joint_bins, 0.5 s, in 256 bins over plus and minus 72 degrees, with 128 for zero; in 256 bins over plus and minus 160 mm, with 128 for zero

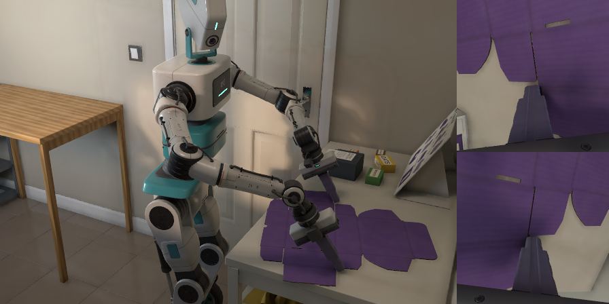R joints 66 61 -82 76 76 -42 -79, 626 -431 858, 54 7 -84, 83 11 55, 0. L joints 70 3 -88 75 42 -80 -7, 576 -26 856, 48 5 -87, -87 -11 -49, 0. Torso joints 395. Base. Camera 667 -1633 1694, -27 88 -39, 96 29 0

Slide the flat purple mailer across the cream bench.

121 149 127 165 103 127 166 0 126 139 126 152 126 124 131 0 128 128 128 128
